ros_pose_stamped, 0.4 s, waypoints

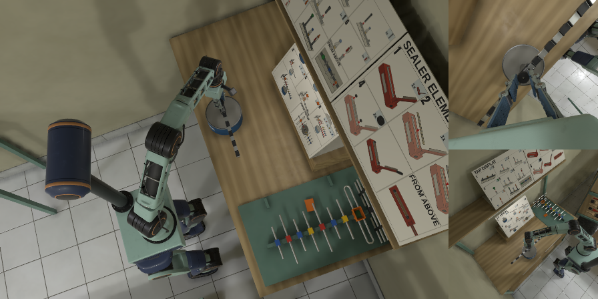R 426 389 194, 0 -1 -100, -60 -80 0, 28. Base. Camera 370 -372 1782, 0 33 -94, 94 -32 -11
pose: {position: {x: 0.4260, y: 0.3894, z: 0.1944}, orientation: {x: 0.948, y: -0.319, z: 0.003, w: 0.004}}
gripper: {position: 0.0280}
base: {forward: 0.0000, left: 0.0000, turn_left: 0.000}

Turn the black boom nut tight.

pose: {position: {x: 0.4258, y: 0.3900, z: 0.1943}, orientation: {x: 0.702, y: -0.713, z: 0.003, w: -0.002}}
gripper: {position: 0.0000}
base: {forward: 0.0000, left: -0.0001, turn_left: 0.000}
